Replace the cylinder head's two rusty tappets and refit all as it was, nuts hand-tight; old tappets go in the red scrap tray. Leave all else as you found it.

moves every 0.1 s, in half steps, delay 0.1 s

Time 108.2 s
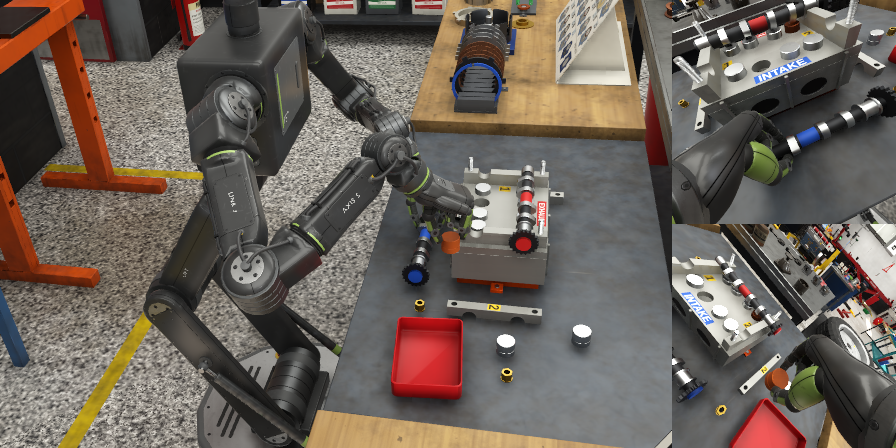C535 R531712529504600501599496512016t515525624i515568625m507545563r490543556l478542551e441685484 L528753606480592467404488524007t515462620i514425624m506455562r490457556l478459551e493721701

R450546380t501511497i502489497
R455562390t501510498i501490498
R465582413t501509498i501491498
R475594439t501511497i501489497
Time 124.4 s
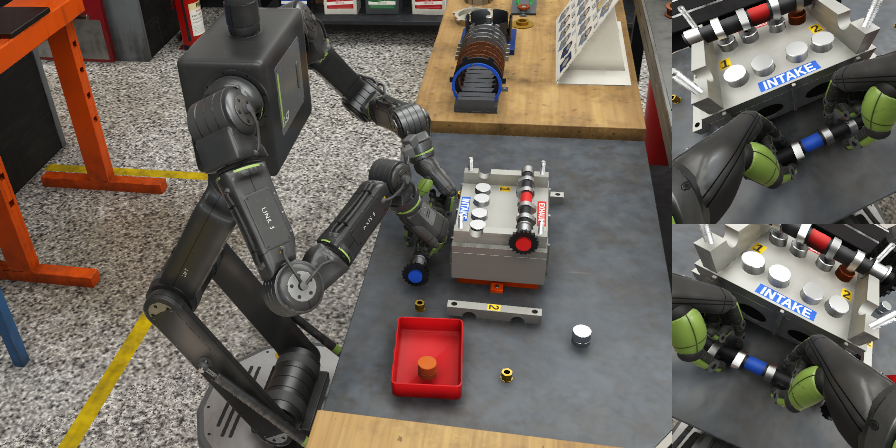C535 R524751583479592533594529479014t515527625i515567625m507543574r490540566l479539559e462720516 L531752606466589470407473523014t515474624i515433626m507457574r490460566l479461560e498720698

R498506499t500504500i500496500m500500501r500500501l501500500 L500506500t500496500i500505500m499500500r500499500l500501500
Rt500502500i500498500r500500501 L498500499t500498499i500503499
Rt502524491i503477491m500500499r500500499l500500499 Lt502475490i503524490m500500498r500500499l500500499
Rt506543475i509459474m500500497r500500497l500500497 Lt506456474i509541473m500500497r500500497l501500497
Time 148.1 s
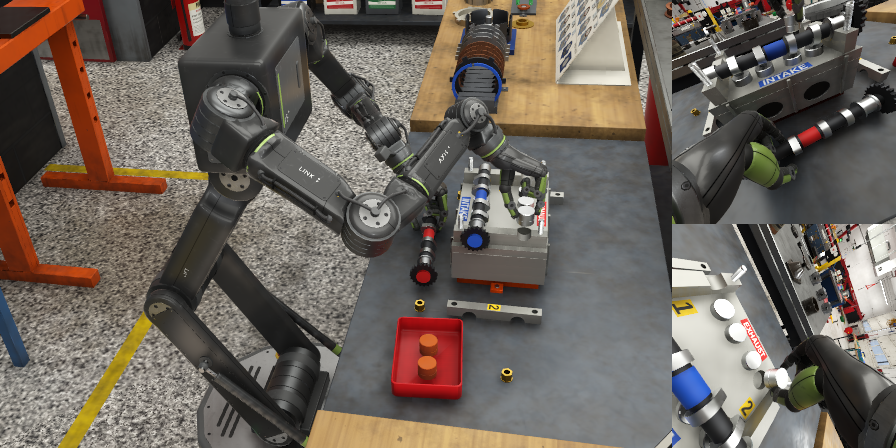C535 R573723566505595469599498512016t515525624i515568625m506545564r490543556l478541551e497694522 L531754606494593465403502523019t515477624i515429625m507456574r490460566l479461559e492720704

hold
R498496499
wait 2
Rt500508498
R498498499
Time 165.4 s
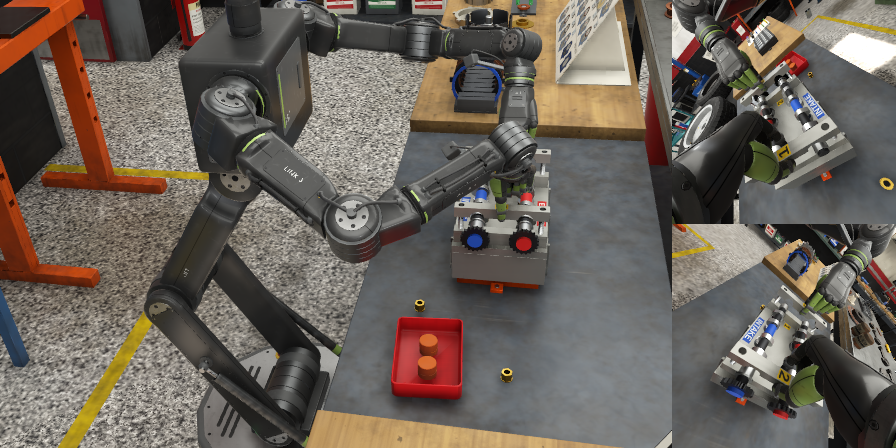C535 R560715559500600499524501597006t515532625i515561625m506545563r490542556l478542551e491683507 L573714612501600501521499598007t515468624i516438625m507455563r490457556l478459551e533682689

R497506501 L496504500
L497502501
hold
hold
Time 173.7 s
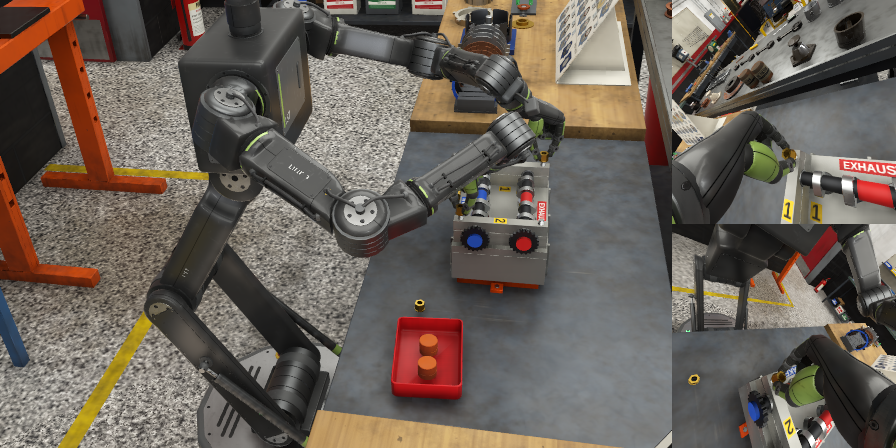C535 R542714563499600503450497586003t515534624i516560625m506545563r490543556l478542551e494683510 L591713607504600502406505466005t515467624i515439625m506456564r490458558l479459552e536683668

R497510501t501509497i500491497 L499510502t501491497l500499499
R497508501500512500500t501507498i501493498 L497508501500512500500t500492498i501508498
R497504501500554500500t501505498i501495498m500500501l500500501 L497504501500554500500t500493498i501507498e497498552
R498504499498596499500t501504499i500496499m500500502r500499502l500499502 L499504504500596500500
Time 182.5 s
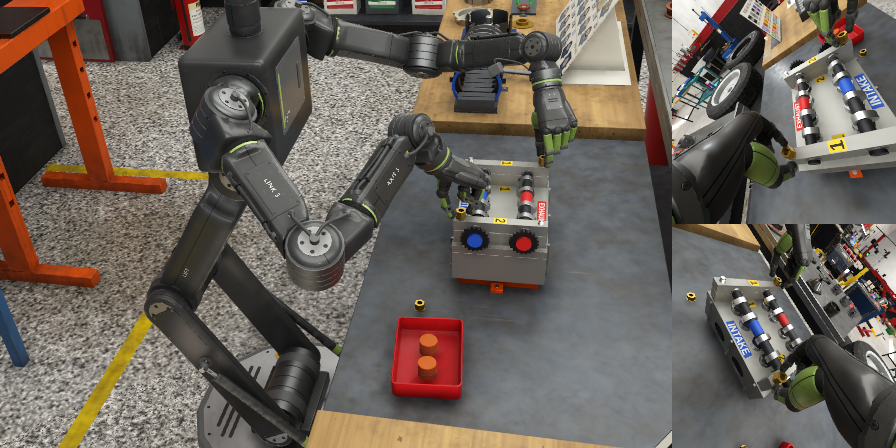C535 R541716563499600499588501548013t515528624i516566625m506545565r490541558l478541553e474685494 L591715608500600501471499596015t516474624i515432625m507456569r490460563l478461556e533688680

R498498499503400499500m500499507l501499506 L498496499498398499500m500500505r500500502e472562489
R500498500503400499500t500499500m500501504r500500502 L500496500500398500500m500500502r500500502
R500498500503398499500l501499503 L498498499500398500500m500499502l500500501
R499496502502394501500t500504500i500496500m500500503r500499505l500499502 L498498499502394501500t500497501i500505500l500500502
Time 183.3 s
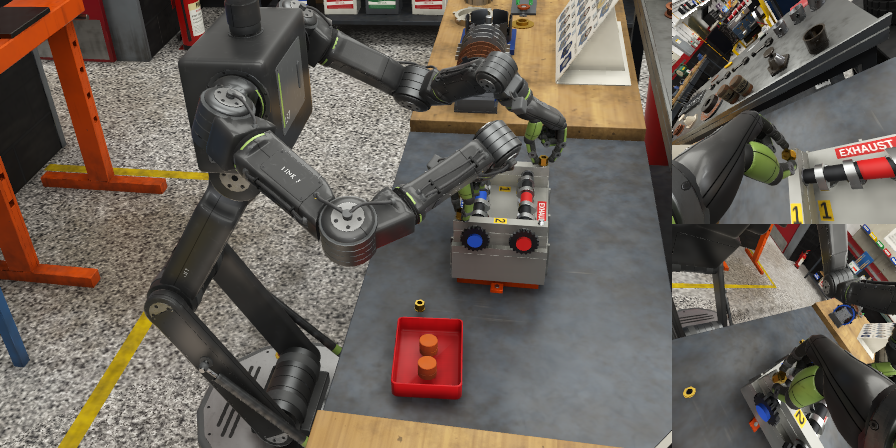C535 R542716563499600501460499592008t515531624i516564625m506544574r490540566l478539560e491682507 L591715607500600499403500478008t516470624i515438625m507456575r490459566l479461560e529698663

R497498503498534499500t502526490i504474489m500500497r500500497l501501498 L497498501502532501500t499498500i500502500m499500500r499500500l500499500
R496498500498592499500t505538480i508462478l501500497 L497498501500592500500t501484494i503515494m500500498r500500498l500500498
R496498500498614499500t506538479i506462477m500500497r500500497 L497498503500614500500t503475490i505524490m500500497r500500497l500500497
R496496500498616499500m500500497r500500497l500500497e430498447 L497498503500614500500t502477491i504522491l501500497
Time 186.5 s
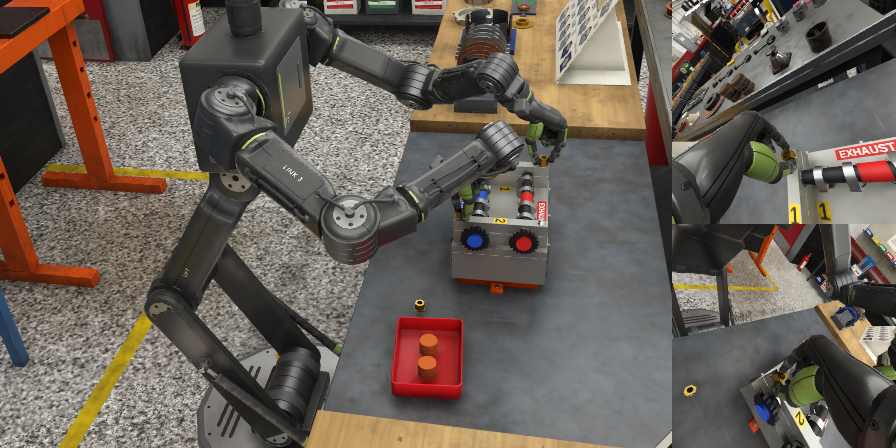C535 R542716563500600500490500600004t515534624i515562625m506543574r491540566l479539559e485682501 L591715607500600500400500508008t516470625i516438626m507456574r490460566l479461559e529698670

R497498501501614498500t505533484i507468484l501500497 L497498503500614500500
R497496501501606498500t505531485i506470485m500500497r500500497 L499498502497606501500t499496499i500503499
R497496501501600498500t505530486i506471486m500500497r500500497l501501498 L500496500497600501500
R499496502501596498500t504528488i505473488m500500497l500500498 L499496502498598499500i500504499
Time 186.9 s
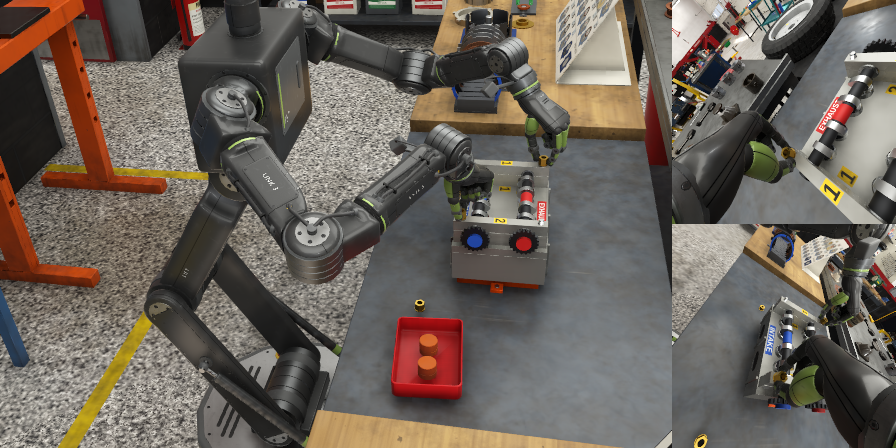C535 R541716563499600500564501577002t514536623i516561625m506544570r491540562l479540556e474681493 L591715608499600501436499577005t515467624i515437626m507456574r490460566l479461559e530694680

R499496502500596500500t504525490i504476490m500500497r500500497l500500498 L499496502498598499500
R499496502500594500500t504522491i504479491m500500497r499500497l500500498 L500498500498596499500i501504499
R499498502501592498500t503518493i500482493m500500497l500501498 L498498499498592499500i501505498
R499496504498590499500t505516494i497484493m500500497r500500498 L497496501498588499500t500499499i501504498
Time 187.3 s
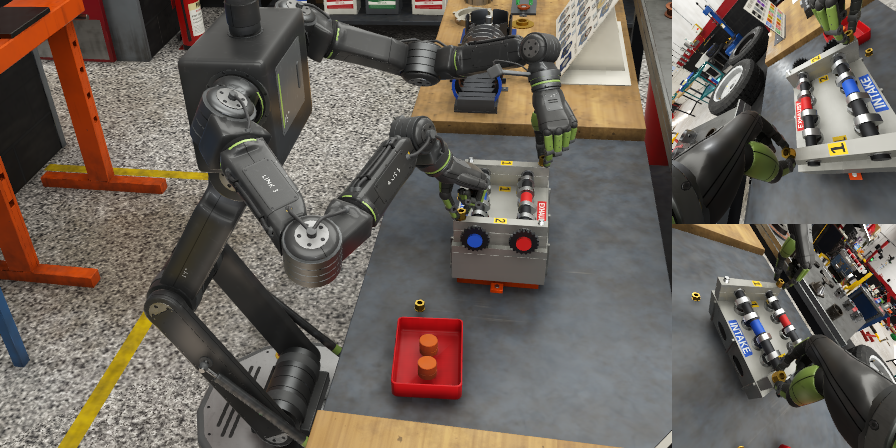C535 R541716563499600500598501518002t513535624i519561625m506544566r490540559l479540553e476684496 L591715608500600500501500600006t515468624i515438626m507456574r490460566l479461559e535686672

R499496502498578499500t502508498i500492498m500500499r500500499 L497496501498578499500t500506500i500497499
R499496502500562500500t499501500i505499500m500500502r500500501l500499501 L499498502500562500500t500507500i500496499
R497496501500540500500t498499499i504502500m500500502 L497498501500538500500t500507500i500495499
Rt500498499i503504500r500500501 L495498502501516498500t500503500
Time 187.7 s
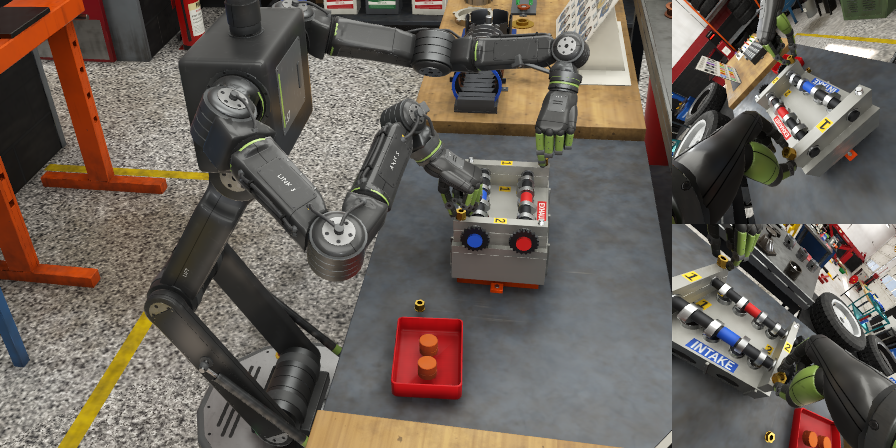C535 R541716563499600500596501472005t513533624i520562625m506544567r490540559l478540554e485688504 L591715607499600499545501589014t515474624i516434624m507456574r490460566l479461559e538674657

Rt500498499i501504500 Li499498501
Rt500498500i502502500 Lt500499500
Rt500496500i500499500m500500501r500500501l501500501
R499498502500500500500t501496501i497500501m500500504r500500502l500500503 L497498501
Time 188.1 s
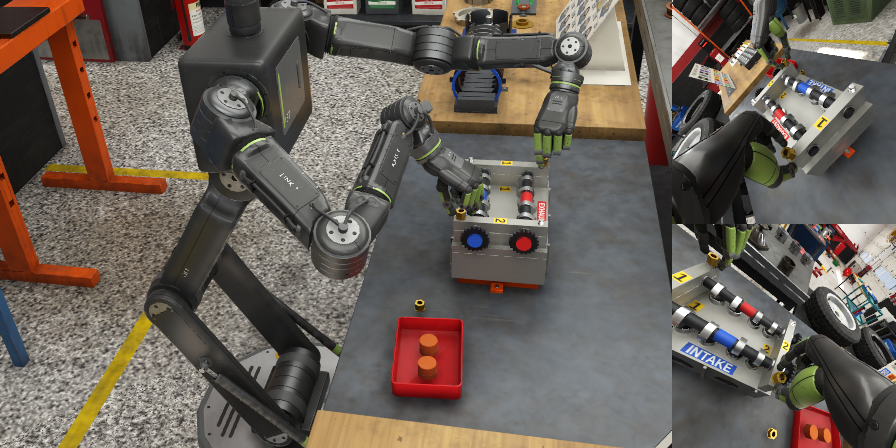C535 R541716563499600500596501471009t513530623i522565625m506544567r490540560l478539554e485688504 L591715608500600500547500588015t515474624i515432625m507456574r490460566l479461559e538674657

R497498501500494500500t502496501i496502501m500500506l500500504 L497498501500494500500
R497498501500470500500m500500505r500500502 L497498501500472500500
R497500501500448500500i497502499m500500503r500500502 L495498502500450500500
R497498501500436500500i497501499m500500502r500500502l501500502 L494496504500440500500e488550570
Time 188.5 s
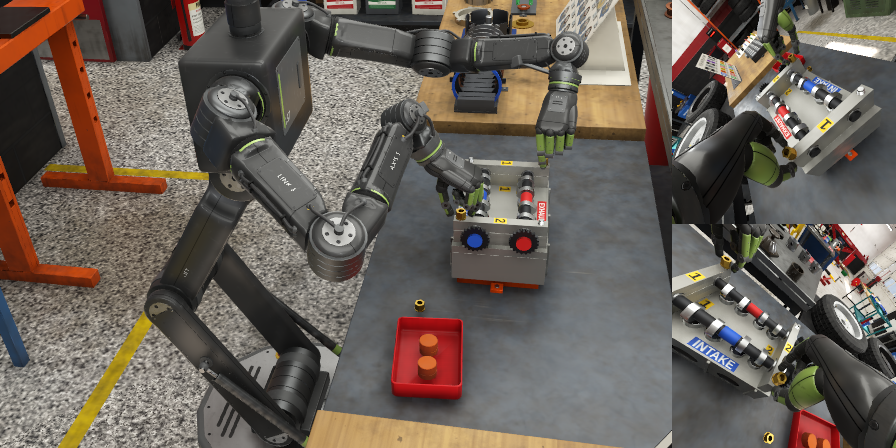C535 R542716563499600500600501491014t515526624i518566626m506543573r490540562l478539558e481687500 L591715607500600500529500596015t515474624i515432625m507456574r490460566l479461559e537680665

R497498501502422501500r500500502 L495496502500426500500
R498498499502406501500r500500502 L497498501500412500500
R498498499503400499500r500500502e470470471 L496498500497406501500
R498496499503404499500 L496498499497410501500
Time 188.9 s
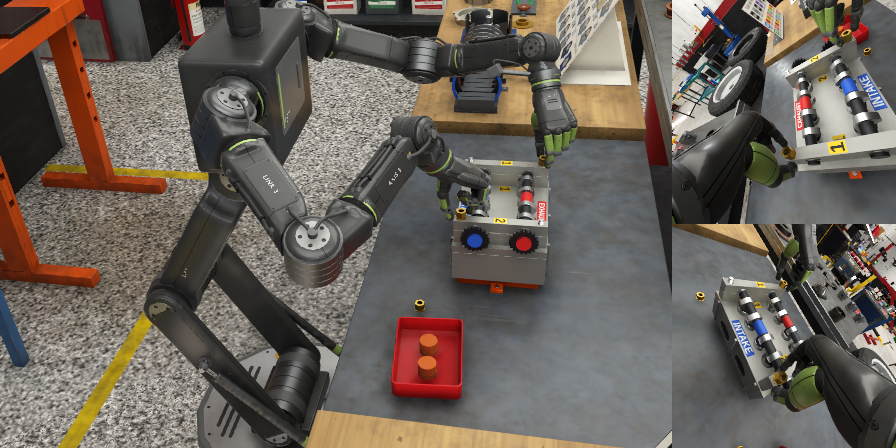C535 R541716563499600499584501554014t515526624i516567625m506543574r490540565l479539559e474682493 L591715608500600500468500595015t515474624i515432625m507456574r490460566l479461559e532690679

R501496498503406499500r500501501 L496498499498412499500t500495500i500505500
R500498500502404501500 L498498499500410500500
R499498502501402498500 L497498501500418500500t500495500i501505500
R499498502501396498500 L498496499498436499500i500504499
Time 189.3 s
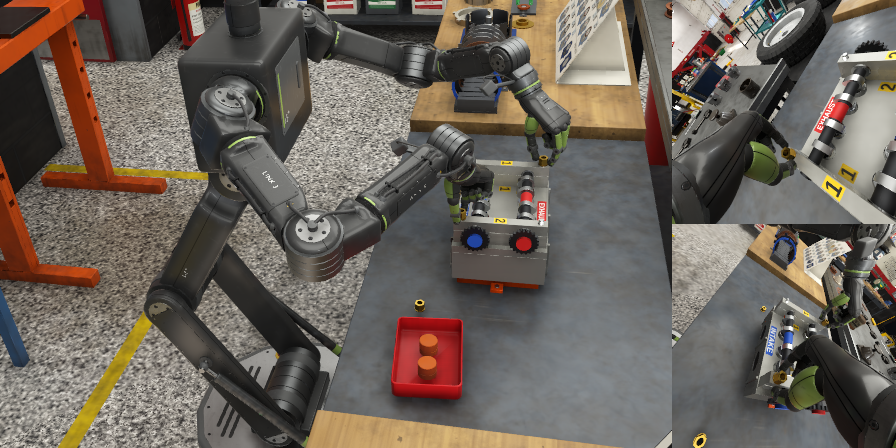C535 R542716563500600500530500595014t515526624i516567625m506543574r490540566l479539559e478680495 L591715608500600500418500557008t515469624i515436625m507456574r490460566l479461559e530694681

R499498502500394500500t500505500i499497500 L498496499500476500500t502482494i503519493m500500499r500500499l500500499
R499496504500392500500 L497498501502538501500t500496499i500504499m499500500r499500500l500500501
R497498503500402500500t500505500i500497500 L499498504500584500500t502484494i503516494m500500498r500500498l500500499
R497496503500428500500t500504500i500496500 L499498504497602501500t503471487i505528487m500500497r500500497l501500497
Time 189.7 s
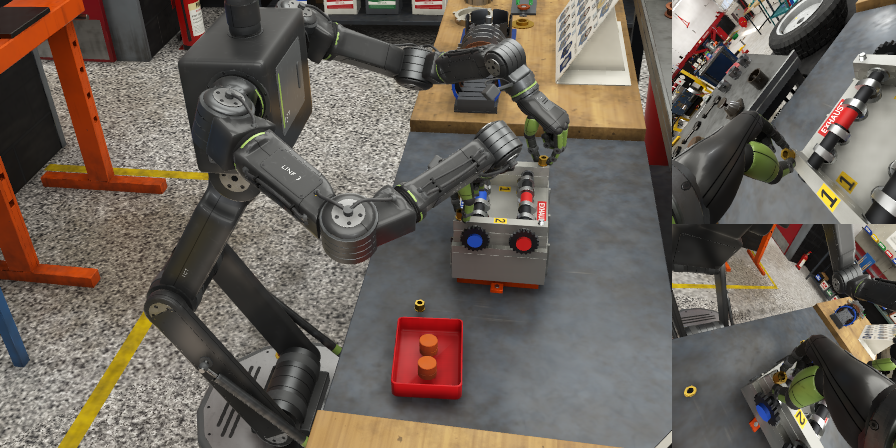C535 R542716563500600501456499590008t515530624i515565625m506543574r490540566l479539559e492680507 L591715607500600500430500571004t516467624i516439625m506456573r490460565l479461559e530693682

R497498501500474500500t500501500i500498500 L499498504500606500500t504466483i507533482l501500497
R498500499500540500500t501510497i502490497m500500499r500500499l500500499e476500473 L499496502500606500500t503468484m500500497r500500497l501499497
R496500499498584499500t503526490i504477490m500500497r500500497l500500497 L500496500498600499500t503470486i506532484m500500497r500500497l501500498
R494498498500590500500t504535483i506468484 L500496500498588499500t502472488i506529486m500500497l500500498
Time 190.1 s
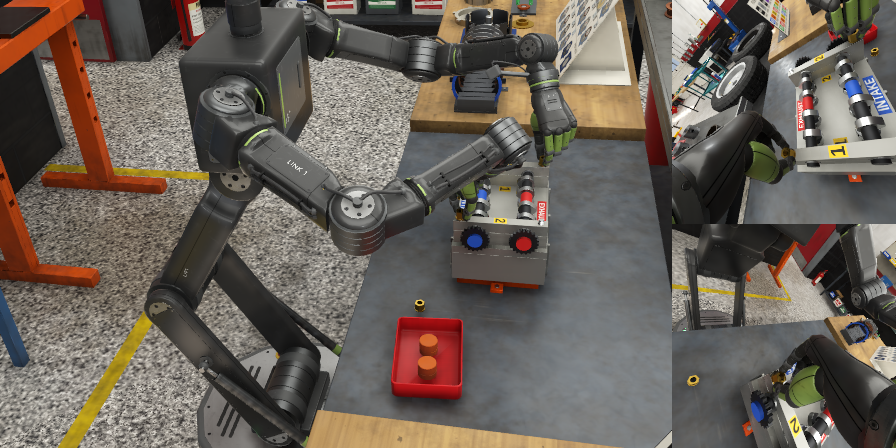C535 R542716563500600500471500596003t514534624i516561624m506543573r490540565l479539558e489680504 L591715608500600500498500600002t517465623i516440625m507456569r490460561l479461555e535685674

R496498499500584500500t506535482i507467482m500500497r500500497 L499498502500578500500t500475489i505526488m500500497r500500497l500500498
R497498501500584500500t508535482i507466482m500500497r500500497l501501498 L499498502500564500500t500486495i503515495m500500499r500500499l500500499
R497498501498592499500t508533483i506468483m500500497l501501498 L499496502500542500500t500499500i500502500m500500501r500500501l500500501
R497498501501594498500t508530486i506471486m500500497r500500497l501501498 L499496504500516500500t500502500i500498500m500500502
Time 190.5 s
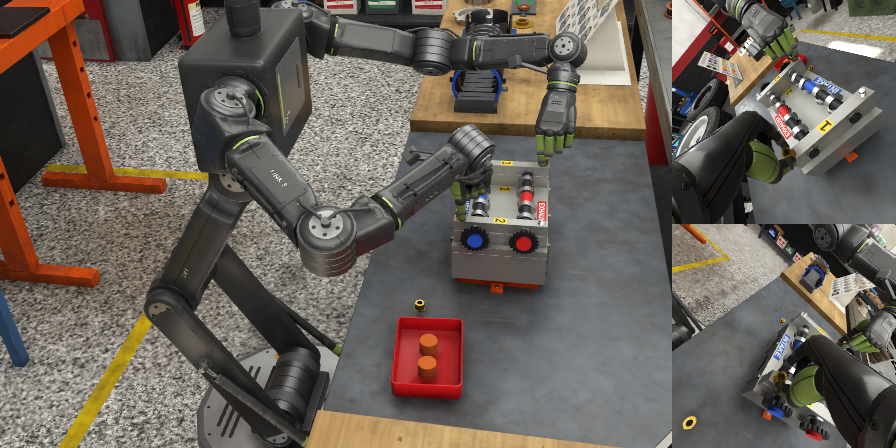C535 R542716563499600500534501594001t513535623i516560624m506544569r491540561l479540555e478680495 L591715607500600500543501590004t518466624i516439625m507456567r491460560l479461554e538674660

R497496501501578498500t507527488i505474488m500500497r499500497l500500498 L497498503500480500500t499504500i499497500
R497496503500564500500t506523490i504477490m500500497l500500498 L497498503500452500500t499504499i500496499
R499498504500558500500t505520492i504480492m500500497r500501497l500500498 L496498505500442500500
R497498503498562499500t504518494i503482494m500500497r500501498l500501498 L495496502500434500500t500503500i500498500m500500501r500500501l501500501
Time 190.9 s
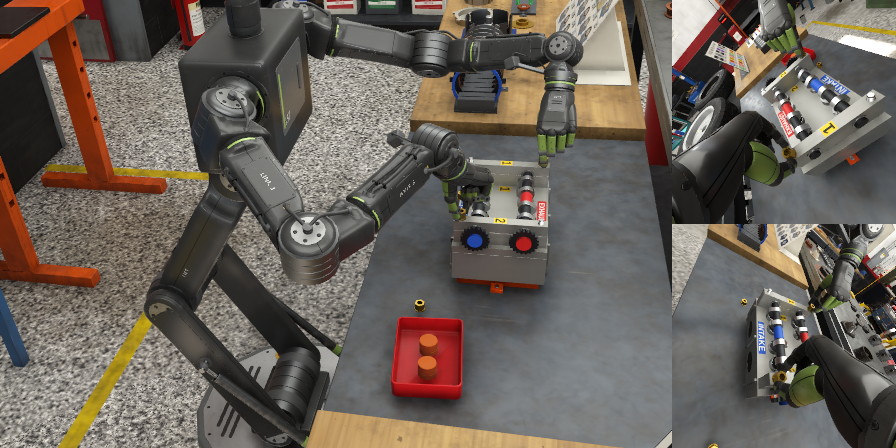C535 R542716563499600500575500566002t515535623i516561624m506544565r490540558l479540553e473680492 L591715608500600500517500599010t517470623i516435624m507456569r490460561l479461555e537682669

R497498503498576499500t504517494i503483494m500501498 L494498500500416500500t499503501m500500502r500500502l500500502
R497498503498592499500t504518494i502481493m500501498r499501499 L496498500500400500500t498503501i499499501m500501503r500499504l500500503e466572532
R497498503498602499500t503516494i502483494l500501499 L496498500498390499500m500501503e460582499
R499498504500602500500t503513496i502487496 L497498501498386499500i500499500m499500502r500500502l500500502
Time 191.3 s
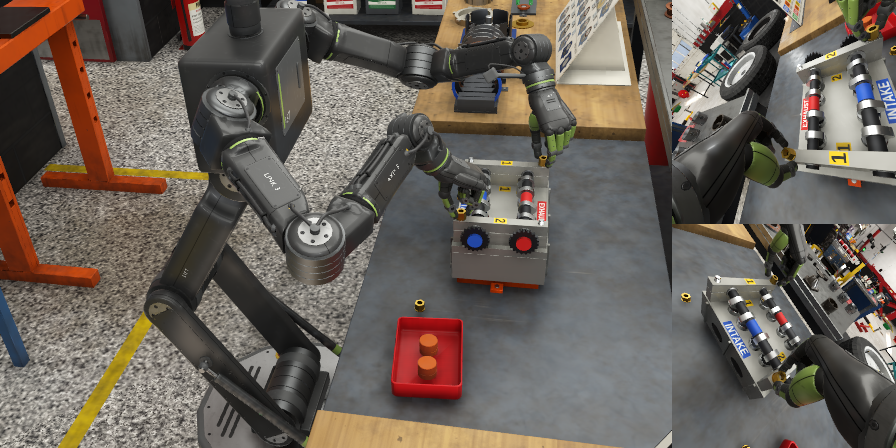C535 R541716563499600500600501508003t515535624i516561625m507545563r490542556l478542551e478683496 L591716608500600500450500587014t516474624i515433625m507457572r491460564l479461558e530696677

R499498504501576498500t501505499i501495499 L498496499500384500500m499500502r500500502e480538473
R499498504498536499500t500499500i501501500m500500501r501499501l500499501 L498498499500382500500t499496500i500505500m500500502l500500501
R497498501497470501500t500498500i500503500 L497498497500380500500t500496500i500504500m500500502
R497500501500414500500t501496500i500505500 L495498496502384501500t500496500i500505500e511486429
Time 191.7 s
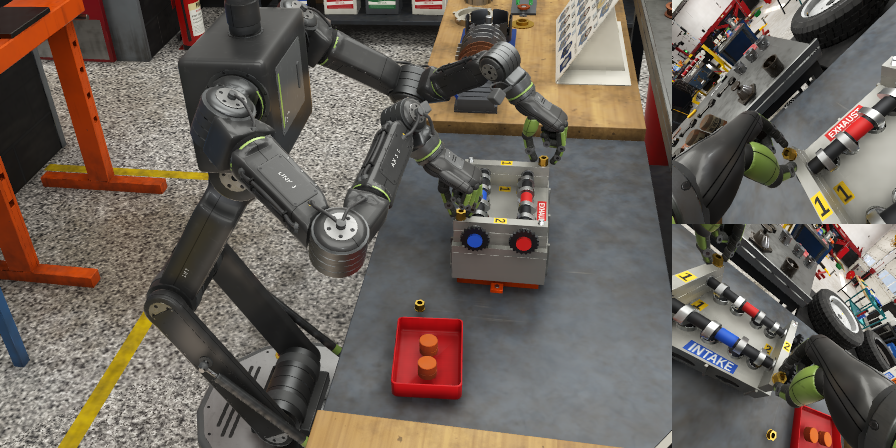C535 R542716564498600500599502484006t514532624i516563625m507545563r490541557l478541552e483685501 L591716608500600499401501517010t515471624i515436625m506457574r491460566l478461559e527702668

R496498499501394498500 L495496496502410501500t500496500i500504500e521466450
R496496499503394499500t501496500i500502500m500499502r500500501l501500501 L496496499502440501500t500497499i500505499e522462472
R500496500502400501500t500497500i499501500m500499505r500500504l500500503 L499498504502486501500t502480493i504521492m500500498r499500498l501500499
R501496503503404499500t500497500m500499506 L499498504502542501500t503475490i505526488m500500497r500500497l501500497e506492541
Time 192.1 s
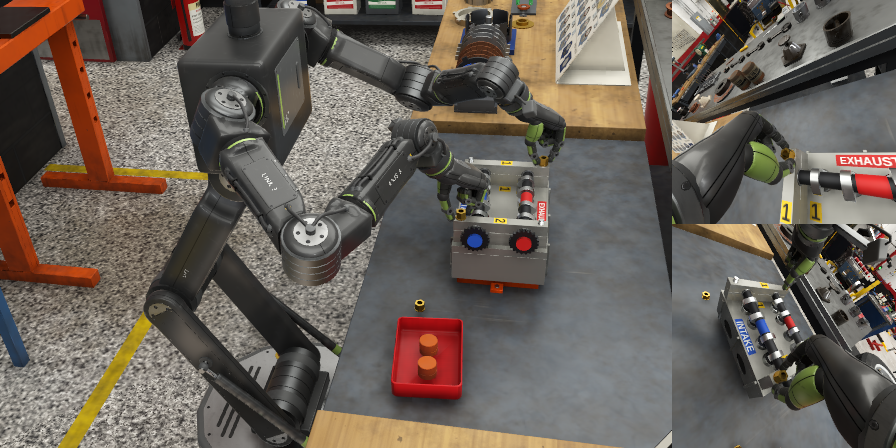C535 R541717563498600499582502557012t515528624i516567625m507544566r491541559l478541553e474680492 L591715607501600500404501473004t515467623i516439625m506457574r490460566l479461559e530697663

R500496504503406499500r499500503 L498500506500578500500t503471487i505530485m500500497
R499496502501406498500r499500503l500500502 L499498504500594500500t504469486i505530484m500500497r500500497l501500497
R499496502501402498500m500500502r500500504l501498504 L499498504499598502500t503470486m500500497r500500497
R499498502503398499500t500504500i500496500m500500505r500500504l501498504 L499498504499602502500t503472487i505528485m500500497l500500498
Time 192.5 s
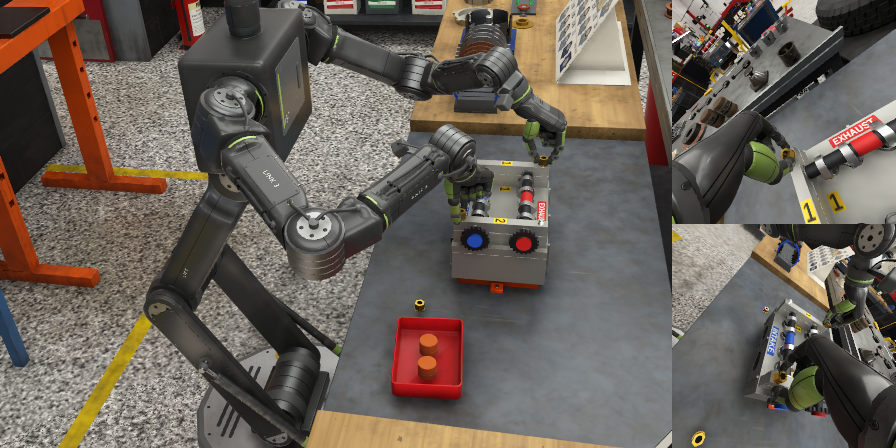C535 R541716563500600500526500596014t515526624i515567625m507543570r490540563l478540557e479679495 L591715607500600500407500536002t516466623i516440625m506457570r490460562l479461555e530696676

R499498502502398501500r500500503 L499498504498604499500t503475489i505526488m500500497r500500497l500500498
R499496504500404500500t500504500i500496500 L499498504498606499500t502479492i504522491m500500497l500500498
R499496504501426498500t500504500i500501500e553486546 L500498504498604499500t501482493i503519492m500500497r500500497l500499498e519462495
R497498501500454500500t501509497i501490497m500500499r500500499 L500498504498604499500t500484494i503517493m500500497l500499498
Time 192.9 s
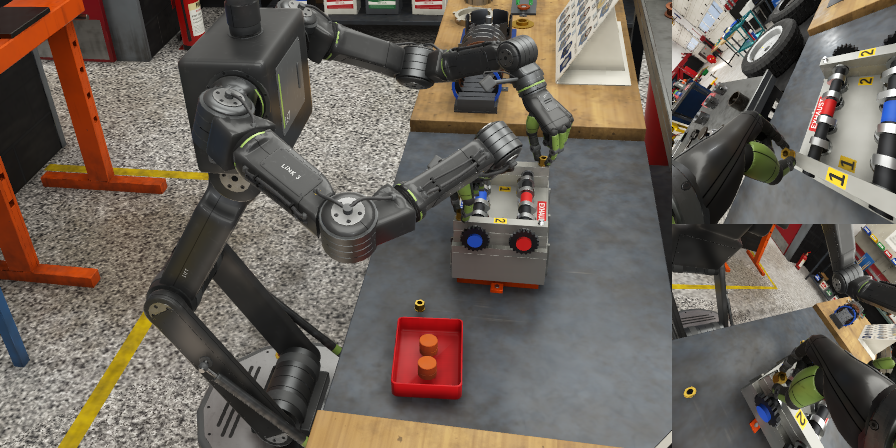C535 R542716563500600501461499592007t515531624i515564625m507543574r490540566l479539559e491679505 L591715607500600500458500591003t517466623i516440625m506456566r491460559l479460553e532691680

R498498499498506499500t503528489i505472488m500500497r500500497l500500498 L501498503498600499500t499486495i503516494m500500497r499499498
R497500501498556499500t506542476i509458475l501500497 L499498502500594500500i503517493m500499498l500499499
R498498499498586499500t507546471i510457470m500500497r500500497 L499498502500584500500t499490497i502512496
R498498499500600500500t508545472i510458472m500500497r500500497l501501497 L499498502500568500500t499498499i500503499m500500501r501500500
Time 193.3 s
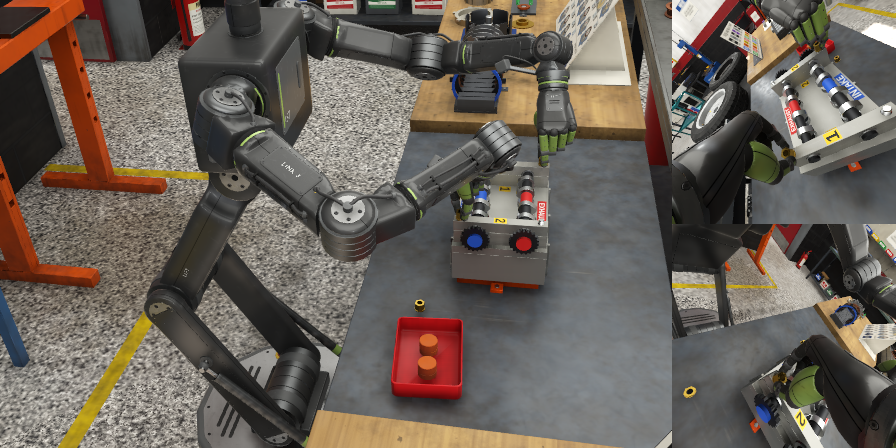C535 R542716563500600500488500599001t514535623i516560624m507543571r490540563l479539557e486679501 L591715607500600500524500597004t518466623i516439625m506456563r490459557l478459551e537680667

R498498499501604498500t508540476i509461475m500500497e434494449 L499498502500546500500t500501500i500499500r501501501l500501501
R499498502501588498500t507536481i507463479m500500497r500500497l500500498 L499498502500502500500t500504500i500497500
R499498504500572500500t506531485i506466483m500500497r500501497l500500498 L497498503500462500500t500504500i500496500
R499498504500564500500t506527488i506470486m500500497l500500498 L496498505498444499500
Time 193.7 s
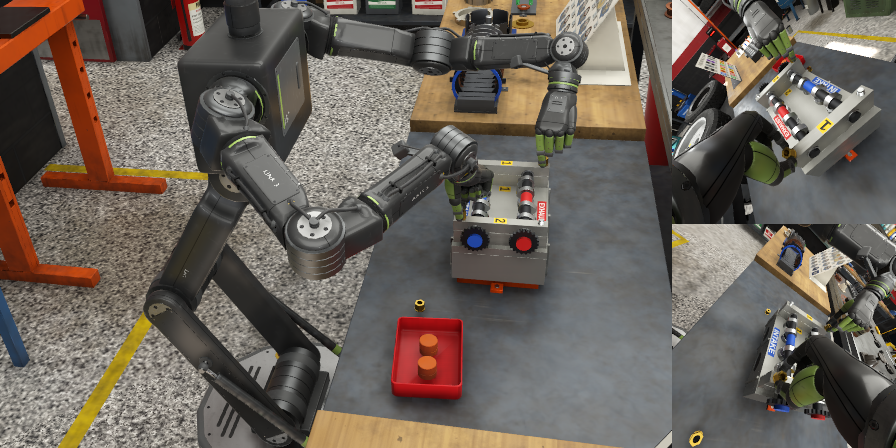C535 R541716563500600501551500586001t514536623i517560624m507544567r490540559l479540554e475678493 L591715607500600500530500595008t518469623i516436625m507456565r491460558l478460552e537679665

R499498504498564499500t506524490i504475489m500500497r500501497l500501498e486522499 L497498503498436499500t499502500m500500502r500500502l501500501
R497500501497576501500t505520492i503480492m500500497l500501498e495536509 L496498500500424500500t498503501i500499500m500499504l501501504
R498500499499590502500t504515495i503485495r500501498 L494498498500412500500i500499500m500500504r499499504l500501503e471558540
R497500501500600500500t503513496i502487496m500501498l500501499 L494496498500400500500t498502501m500500502r499500504e463576507
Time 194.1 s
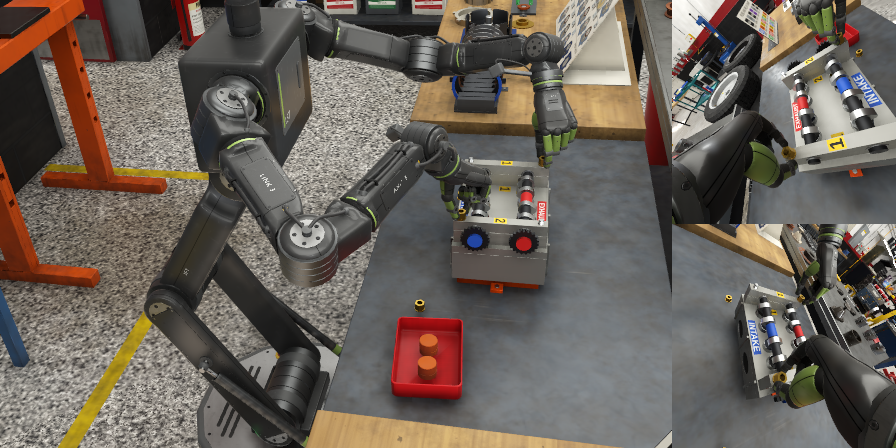C535 R541716563499600500589501546003t515534623i516560625m507544564r490541557l478541551e474683493 L591716608500600501475500597013t517473624i515433625m507456568r491460561l479461555e533690677

R497500501498608499500t503513496r499501499 L497496501497390501500m500500502l500500502e466568489
R497500501498598499500t502507498i501493498 L499496502498386499500t499501500m500500502r500500502
R499498502498576499500t499500500i501499500m500499501r500499500l500499500 L498498499500382500500r500500502
R497498501500544500500t500498500i501502500 L497498497502382501500t500495500i500504500m500500505r500500503l500500503
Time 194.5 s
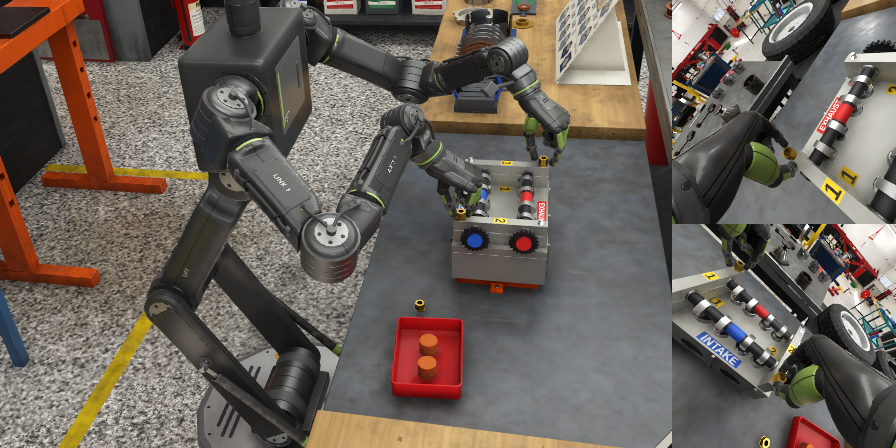C535 R542716563500600500598500479004t514533624i516561625m507544563r490542556l478541551e483687502 L591715608500600499411501546015t515474624i515433625m507456570r490460564l479461557e527701674

R497500501499518502500t500496500i500504500 L495498496502380501500t500495500
R498500499t501496500i500504500 L495496496502396501500i500504500e518474438
L497498497502424501500e526458465
R497498501500500500500t500497500i499501500m500500504r500499502l501499503 L499498502503454499500t501487496i502513496m500500499r500499499l501500499e520464482
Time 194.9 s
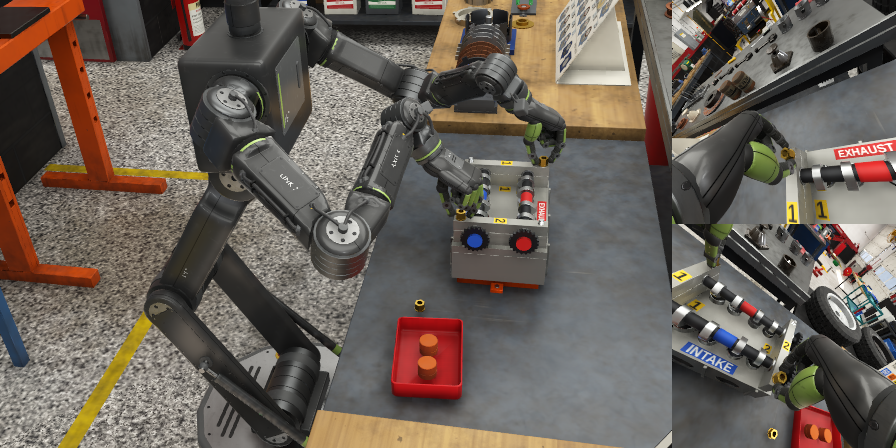C535 R541717563499600500596501471010t515529624i517566625m507543564r490541556l478541551e485688504 L591715607500600499403500475008t515469624i516437625m507456574r490460566l478461560e530698662

Rt500497500i499501500m500500506r500500505 L497498503t503468486i505531485m500500497r500500497l501500497
Ri499501500m499500506r500499505l501499506 L497496503500496500500t506456474i509541473
Lt506458475i508540474m500500497r500500497l501500497
Ri499501500m500500502r500501504 Lt506459476i507539475m500500497r500500497l501500497
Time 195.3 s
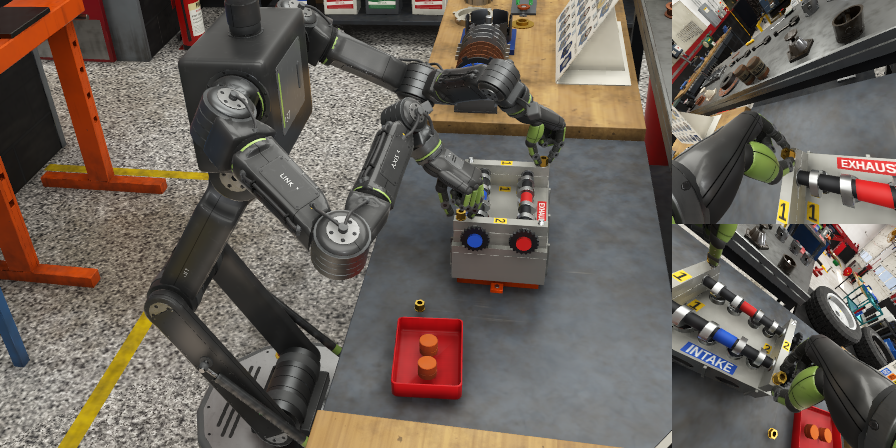C535 R541717563499600500596501471013t515526624i516567625m506543570r490540561l479539557e485688504 L591716607501600500406501466002t515465623i516440624m507456571r490460563l479461557e530696661

R499498502500474500500m500500502r500501504l500500502 L499496502500526500500t505462479i507537478m500500497r500500497
R499498502500426500500m500500502l500500502 L499496504499574502500t505466483i506533482m500500497r500500497l500500498
R497498501500398500500m500500502 L499496504499604502500t504471486i505529486m500500497r500500497l500500498
R497496501500394500500m500500502e449464450 L499496504500608500500t503475490i504524490m500500497l500499498
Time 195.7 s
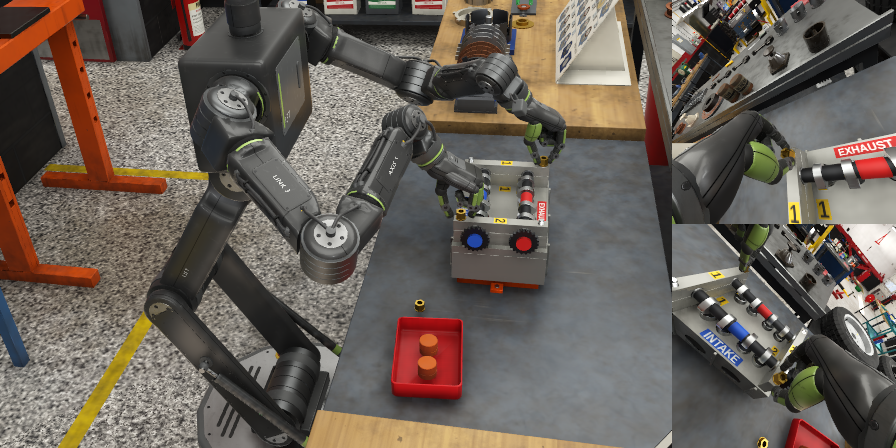C535 R541717563498600499599502515014t515526624i515568625m506543572r490541565l479539559e477685497 L591716607500600500401500511003t516465623i516440624m507456567r490460560l479461554e530697672

R497496501503398499500r500499501 L499498504498602499500t502480492i503520492m500500497r500499498l500499498
R500496500503400499500m500501502 L499498504498600499500t502484494i503517493m500500497r500499498
R500498500503404499500 L499498504498598499500t501487496i502514495m500500497l500499499
R502496501503404499500 L499498502498598499500t500488497i502513496m500499498r499499499e515470506
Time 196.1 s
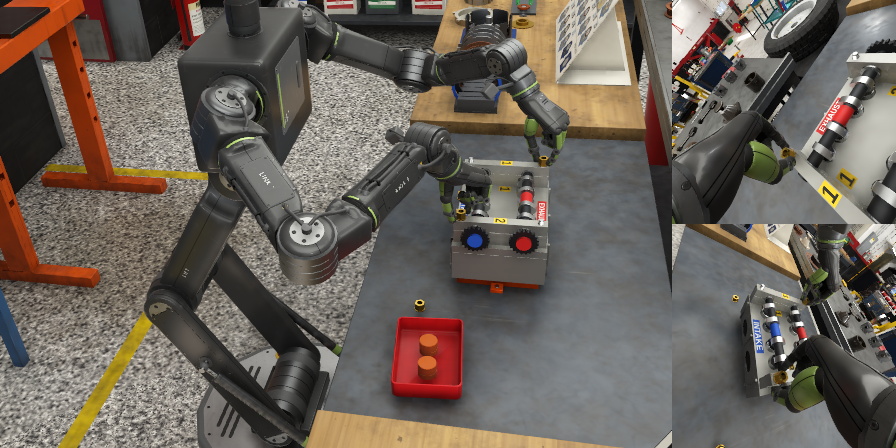C535 R541717563499600499563501577014t515526624i515568625m507543574r490540566l479539559e474680493 L591716607500600501433500575003t517466623i516439625m507456564r490460557l479460552e530694681

R499496502502402501500 L501498503497598501500t500485495i502515494l500499499
R499498502502402501500t500503501i500495500 L500496504497598501500t500482493i503518493r500499499
R499498502503404499500 L501498503498596499500t500483494i503517494r500498499
R499496502501408498500t500504500i500495500 L499498502498592499500t500481493i503520492
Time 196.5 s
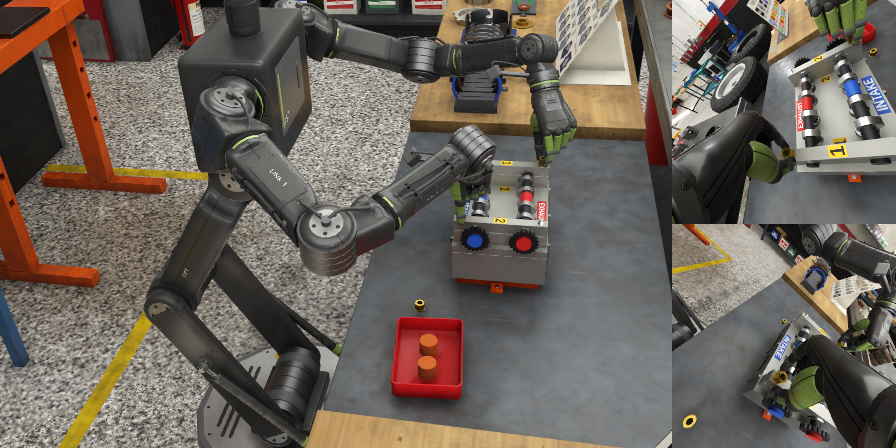C535 R542717563500600501497499600011t515528625i515565625m507544574r490540566l479539559e484681500 L591716607500600500499500600004t517466624i516440625m507455563r490458556l478459551e535685674

R497496501500422500500i500498500 L499496502498580499500t500490497i502510497r499500500
R499498502500444500500t501514496i502486496m500500498r500501499l500500499 L499498502500564500500t499500500i500500499r500501500
R497500501500480500500t504530488i506471487m500500497r500500497l500500498 L499498502500528500500t499502500i500498500
R497498501498522499500t506541478i509460476m500500497l501500497 L497496501500482500500t498505500i500497500r500501500
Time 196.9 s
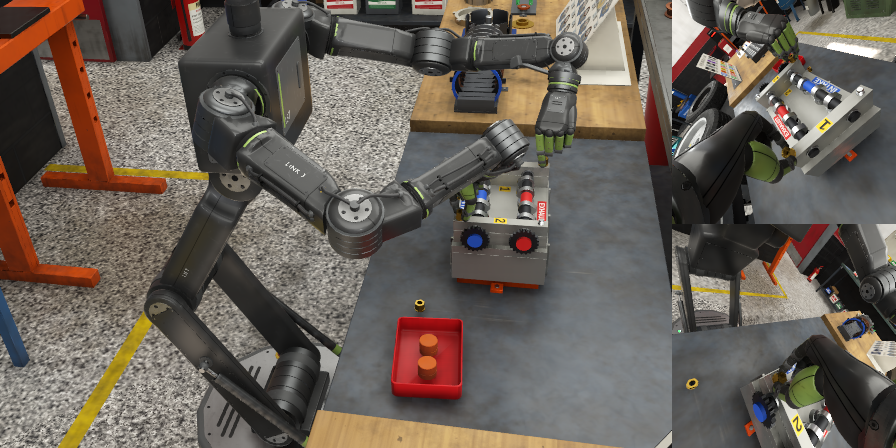C535 R542717563499600502458498591003t515534623i516560625m507544573r490540565l478539558e492680507 L591716607499600500541501591006t518467624i515437625m507455563r490458556l478459551e538675660

R497498501498550499500t504533484i507466482m500500497r500500497e469498469 L495496502500452500500i500497500
R496496500498560499500t504531485i506468483m500500497r500500497l501501498 L492498503500442500500
R496498500498572499500t504528487i506472485m500500497r500500497l501501498 L495498502500430500500t499503500m500501504r500500502l501502502
R498498499500590500500t504522491i504477490m500500497r500500497l500500498 L496498500500410500500i500499500m500502507r500499505l500502505e474554556
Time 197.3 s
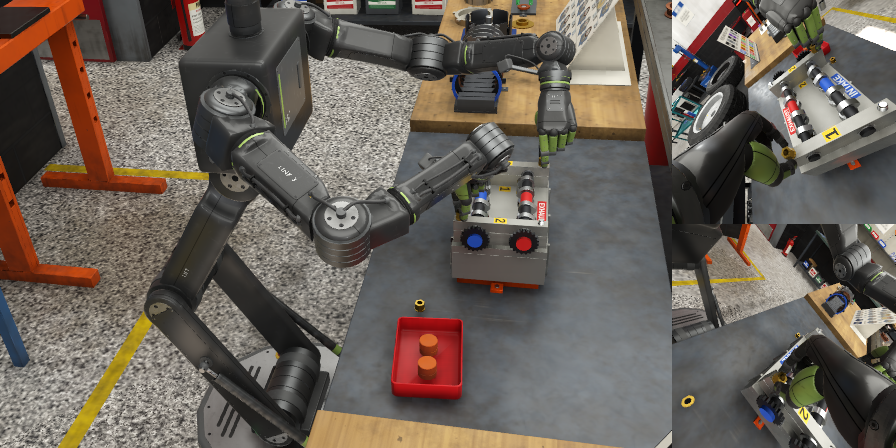C535 R542717563500600500499500600002t513534623i516559625m507544569r491540561l479540555e484680499 L591716608500600500500500600011t517471624i515434625m507455563r490459557l478459551e535685673

R498498499501602498500t505515495i502484494m500500497r500500497l500500498 L494498498500398500500t499503501i500499501m500502507r500501505l500501504e465572525
R498498499499602497500t504513496i502487495m500500497l500500498 L496496499498400499500m499500505l500500503e465570495
R497498501500598500500t504510497i502489496m500500497r499501497l500501498e469514486 L498496499498402499500i500499500m499500504r500500502
R497500501500600500500t504509497i502490496m500500497l500501498e486556514 L498498499500398500500t499500500r500500502l500500502
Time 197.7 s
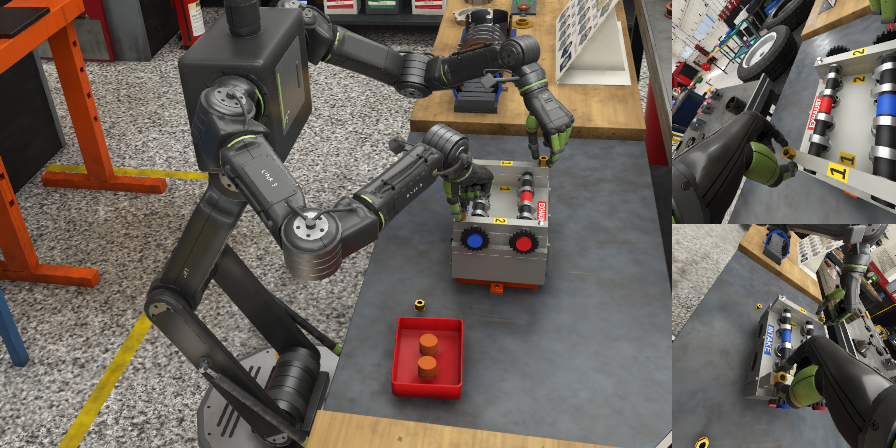C535 R541716563499600500567500575003t514534623i516561625m507544566r490540558l479540553e474680492 L591715608500600499433501574014t516474625i515433626m506457571r490460562l478460556e528699677

R497500501498604499500t504510497i502488496e504588540 L498500499502394501500t499497500i499501500m500500503r500500504l501501504
R497498501498612499500t504517494i503481493m500501498r500502499l500501499e526578555 L498498499502390501500t499494499i499504500
R497498501498618499500t505525489i505474488m500501499r500501500 L496498499500384500500t500494500i500504500
R497498501498600499500t502512496i502487496 L496496499500400500500i500505500e514478437
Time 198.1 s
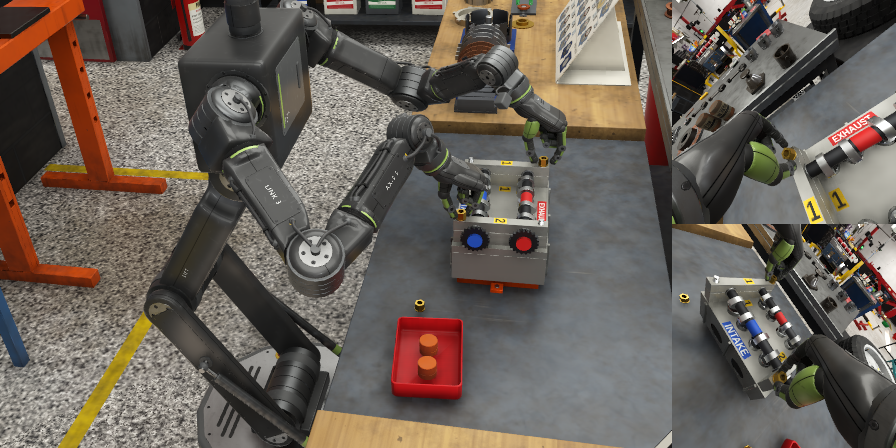C535 R542717563499600501600501503003t515534623i516560625m507545563r490542557l478542551e478695502 L591716608500600499400500502009t515470624i515435625m506457574r490460566l479461559e527702666

R497498501498566499500t499499500i500501500m500499501r500499500l500499500 L496498499502428501500t501494498i501507498
R497498501497504501500t499497500i500503500r500499500 L499498502502488501500t502476491i504524491m500500498r500500498l500499498e510484497
R497498501497436501500t500496500i500504500 L497498501502562501500t504467485i506531485m500500497r500500497l501500497
R497498501500396500500i500503500 L497498503500604500500t505466483i507532483m500500497l501500497
